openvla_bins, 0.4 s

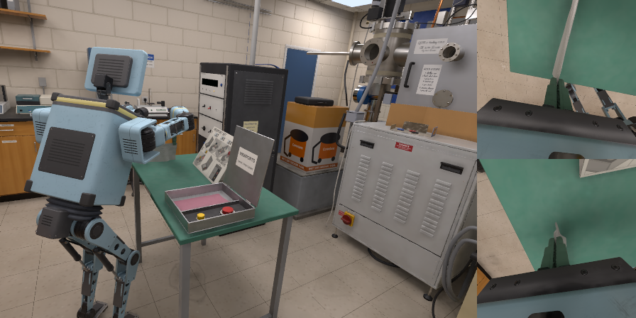R -444 -109 1855, -8 95 30, 51 30 -80, 2. L -623 -89 1742, -8 95 30, 50 30 -81, 2. Base. Camera 625, 8 -95 -30

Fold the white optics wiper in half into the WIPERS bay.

168 86 109 127 136 131 12 165 85 115 128 134 130 12 128 128 128
